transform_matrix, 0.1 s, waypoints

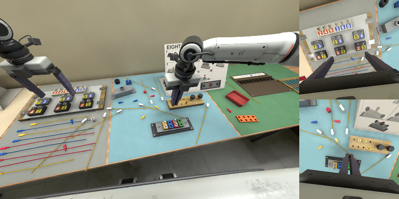R 443 -162 95, 1 0 -100, 8 -100 0, 7. L 510 390 147, 0 0 -100, 0 -100 0, 128. Base. Head -6 50. Camera 147 -8 485, 64 -6 -76, -10 -100 0
right matrix: 0.997 0.081 0.009 0.443 0.081 -0.997 0.000 -0.162 0.009 0.001 -1.000 0.095; gripper: 0.007
left matrix: 1.000 0.000 0.000 0.510 0.000 -1.000 0.000 0.390 0.000 0.000 -1.000 0.147; gripper: 0.128
base: 0.000 0.000 0.000
head: -0.100 0.870

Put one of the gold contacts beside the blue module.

right matrix: 0.996 0.090 -0.003 0.421 0.090 -0.996 -0.001 -0.153 -0.003 0.000 -1.000 0.104; gripper: 0.000
left matrix: 1.000 0.000 -0.001 0.510 0.000 -1.000 0.000 0.390 -0.001 0.000 -1.000 0.147
base: 0.000 0.000 -0.001
head: -0.098 0.870
